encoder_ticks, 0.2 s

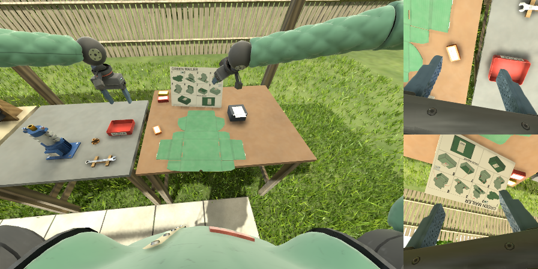R joints 114 42 -117 120 55 -54 54, 797 -93 407, 66 19 -73, -53 81 -27, 76. L joints 128 62 -135 116 103 -72 45, 676 383 356, -1 -4 -100, 0 100 -4, 76. Torso joints 851. Base. Head 0 50. Camera 142 3 755, 64 0 -77, 0 -100 0
3340,2527,722,3411,2678,1430,2664,76,3509,2756,514,3372,3215,1224,2564,76,851,0,0,2048,2048,2616

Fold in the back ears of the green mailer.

3306,2523,711,3396,2733,1410,2695,71,3452,2712,515,3366,3192,1288,2601,71,851,0,0,2048,2049,2615
